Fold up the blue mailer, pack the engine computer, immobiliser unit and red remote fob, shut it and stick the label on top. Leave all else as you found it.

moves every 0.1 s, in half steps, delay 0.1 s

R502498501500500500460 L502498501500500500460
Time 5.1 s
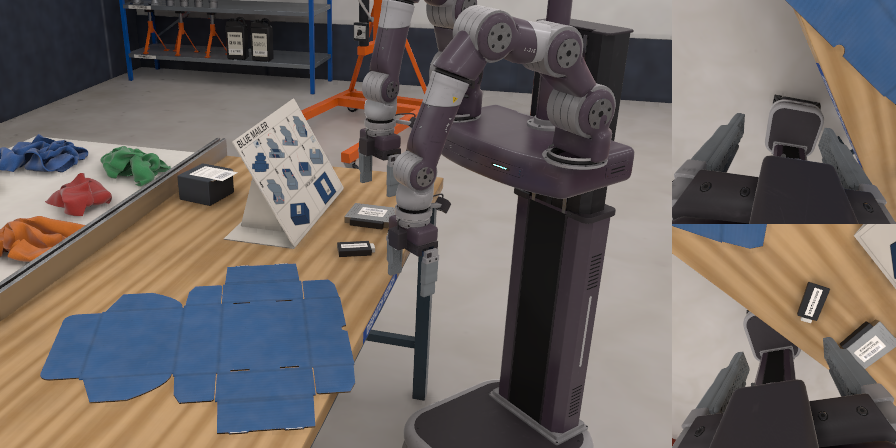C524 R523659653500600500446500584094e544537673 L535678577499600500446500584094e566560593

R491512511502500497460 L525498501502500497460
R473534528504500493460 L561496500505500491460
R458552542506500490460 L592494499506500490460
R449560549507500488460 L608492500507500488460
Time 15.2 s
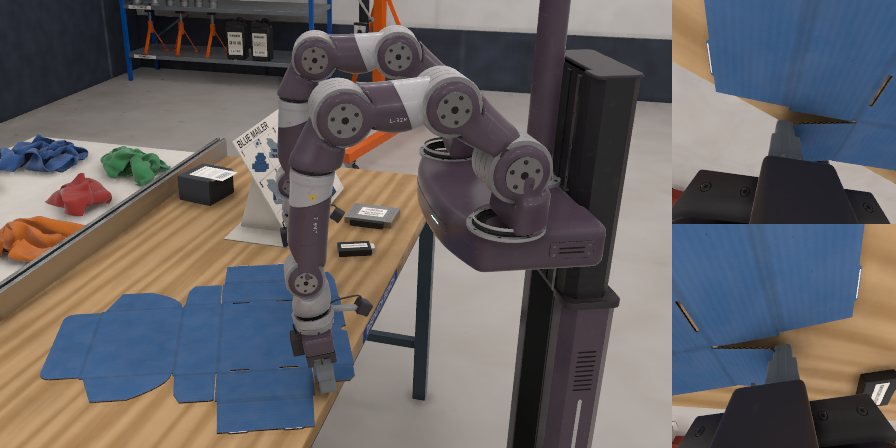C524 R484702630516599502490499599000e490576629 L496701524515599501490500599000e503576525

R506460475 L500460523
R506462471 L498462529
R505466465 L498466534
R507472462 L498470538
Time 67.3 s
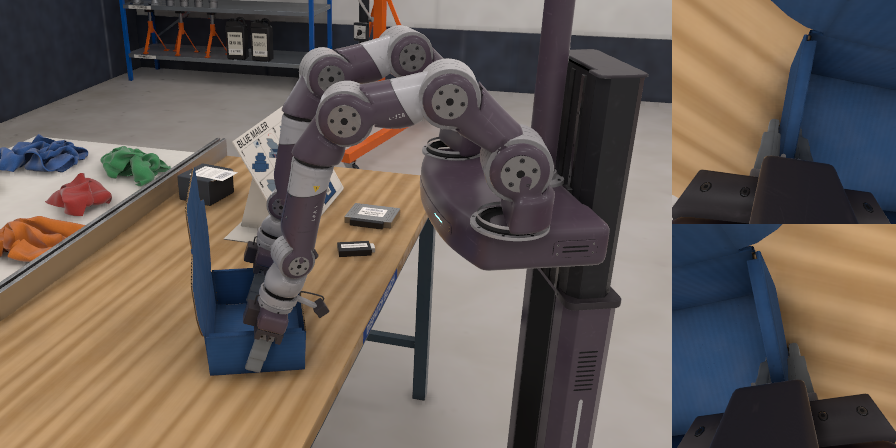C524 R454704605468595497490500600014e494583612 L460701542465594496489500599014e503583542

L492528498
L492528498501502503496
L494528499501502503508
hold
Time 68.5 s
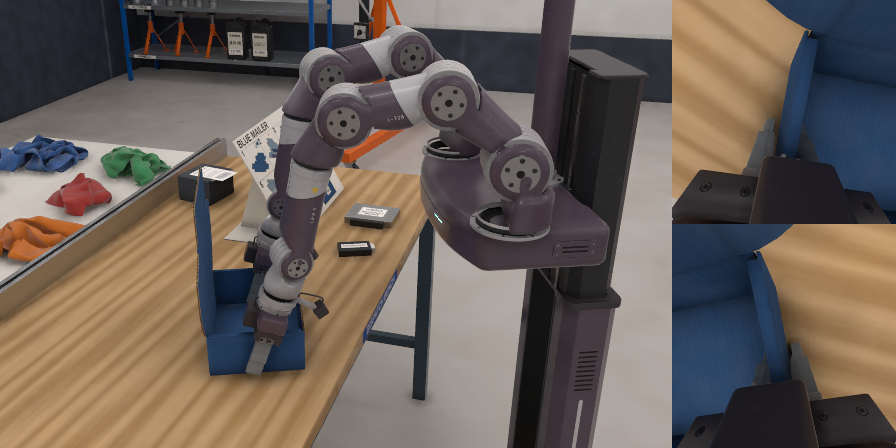C524 R454704605467594496490500600023e494583612 L460702542467594497490499599024e503584542

R496528500500500507500 L490524497499500506500
hold
L490528497
R495530501
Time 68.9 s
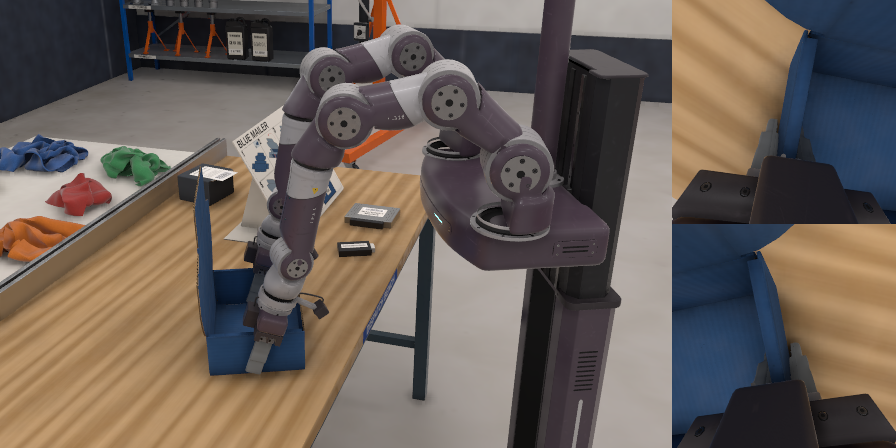C524 R454704605467594496490501599018e494583613 L460702542466594497490499599018e503584541

hold
hold
L490530497
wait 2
R494504499500500500500 L494504499500500500500
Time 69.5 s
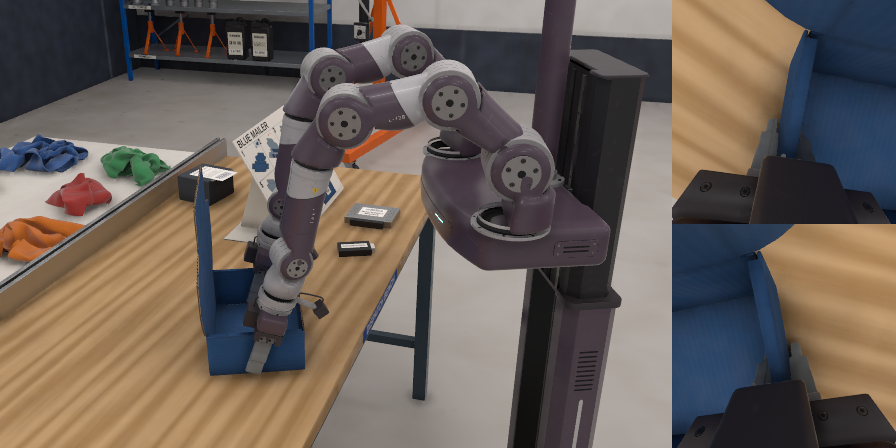C524 R454704605467594496490501599018e494583613 L460702542467594497490499599018e503584541

hold
hold
L491502499501500503500
R496506500501500503500
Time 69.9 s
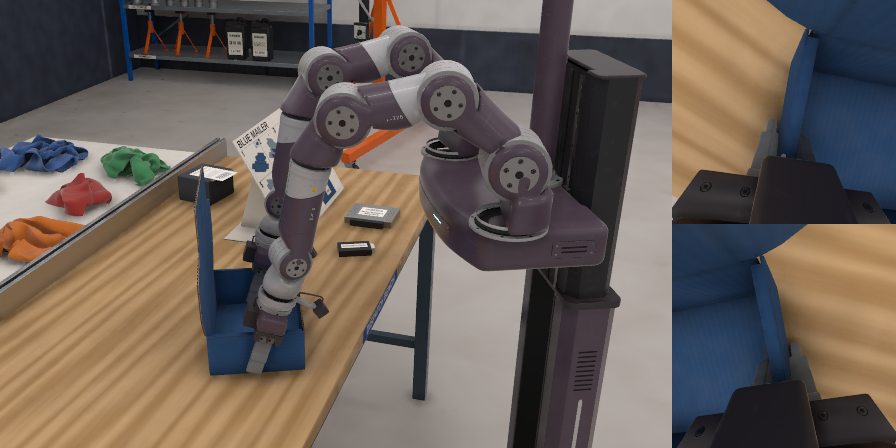C524 R454703605469595496490501599018e494583613 L461702542467595497490499599018e503583541

hold
hold
R502498501500500500500 L502498501500500500500
hold
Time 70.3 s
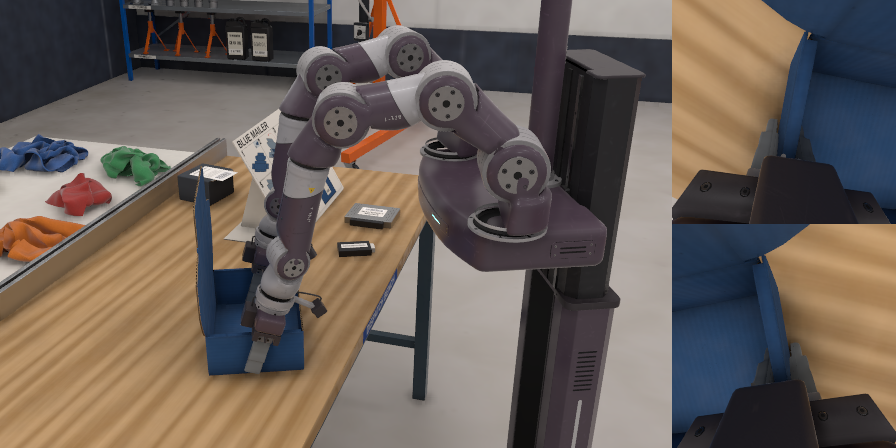C524 R453703604469595496490501599018e494582613 L460702542468595498490499599018e503583541

hold
hold
hold
R500500500499500502522 L501500498499500502522
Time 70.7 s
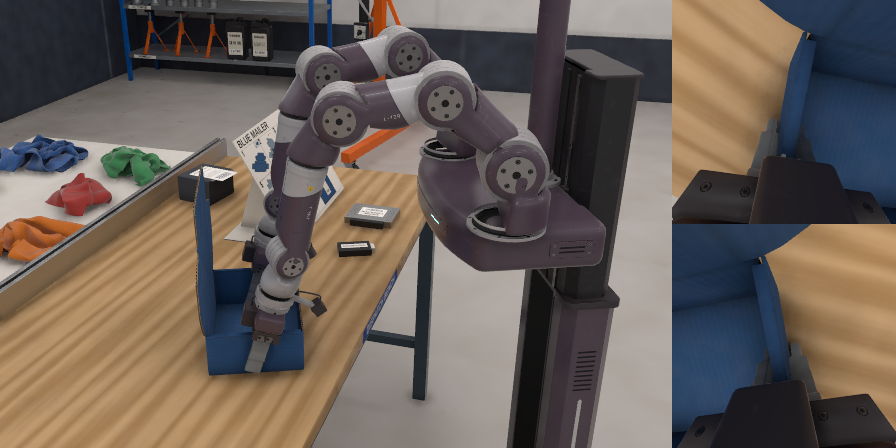C524 R453703604470595496490501599018e494582613 L460702543469595498490499599018e503582541

hold
hold
L502502501
hold
hold
